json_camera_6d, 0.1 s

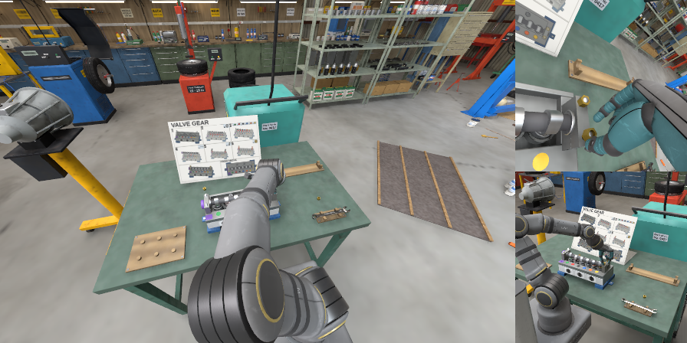R 69 63 672, 0 72 69, 44 -62 65, 13, tips 6 20 105, 13 55 106, 5 36 62. Base. Camera 652, 0 -72 -70
{"arm": {"position": [0.069, 0.063, 0.672], "rotation": [-0.896, -0.308, 0.319, 0.444, -0.620, 0.647], "gripper": 0.013, "thumb": [0.006, 0.020, 0.105], "index": [0.013, 0.055, 0.106], "middle": [0.005, 0.036, 0.062]}, "base": [0.000, 0.000, 0.000]}

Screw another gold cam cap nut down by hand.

{"arm": {"position": [0.054, 0.074, 0.661], "rotation": [-0.896, -0.310, 0.317, 0.444, -0.623, 0.645], "gripper": 0.008, "thumb": [0.014, 0.025, 0.104], "index": [0.013, 0.054, 0.106], "middle": [0.005, 0.037, 0.061]}, "base": [0.000, 0.000, 0.000]}
